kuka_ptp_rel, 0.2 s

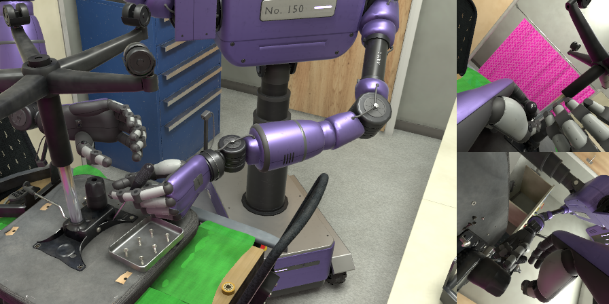R joints 2 119 -63 114 -132 -80 106, 506 -633 913, 96 27 0, -27 96 0, 54, tips 26 42 217, 37 122 219, 7 122 219, -22 123 213, -48 126 191. L joints 62 -21 -92 66 -24 -21 167, 542 -644 836, -26 -96 -14, -97 26 0, 2, tips 27 -66 215, 28 -107 220, 11 -80 106, -17 -76 95, -40 -75 87. Torso joints 328. Camera 1647 -705 1605, -81 26 -52, 29 96 2

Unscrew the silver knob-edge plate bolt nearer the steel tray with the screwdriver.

R: GRIP(54.1)
L: GRIP(0.0)
L: SET_thumb({thumb_x 1.8, thumb_y -20.1, thumb_z -6.6})
L: SET_index({index_x 3.0, index_y 18.5, index_z -6.9})
L: SET_middle({middle_x 0.0, middle_y 1.2, middle_z 3.2})
L: SET_ring({ring_x 0.2, ring_y 1.2, ring_z 3.1})
L: SET_little({little_x 0.5, little_y 1.4, little_z 2.3})
